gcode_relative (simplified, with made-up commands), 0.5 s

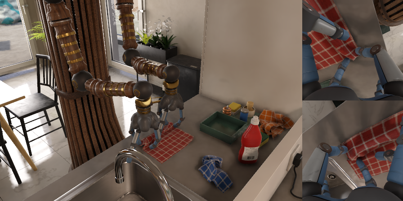R 609 -251 929, 0 0 -100, 99 17 0, 44, tips 0 -33 178, 146 0 158, 0 30 179, -146 0 158. L 610 -40 929, 0 0 -100, -99 -16 0, 30, tips 0 25 179, 145 0 158, 1 -25 178, -146 0 158. Base. Camera 1223 -991 1686, -54 69 -48, 80 60 -3

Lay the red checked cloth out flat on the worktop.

T1 G91 G1 X-9.0 Y-1.5 Z-0.9 A0.0 B0.0 C0.0 S58.6
T1 M100 (thumb) 0.0 -8.2 -0.7
T1 M100 (middle) 0.0 7.6 0.0
T2 G91 G1 X-7.6 Y0.6 Z0.3 A0.0 B0.0 C0.0 S42.7
T2 M100 (thumb) 0.0 4.7 -0.3
T2 M100 (index) -1.1 0.0 0.3
T2 M100 (middle) -0.8 -6.1 0.5
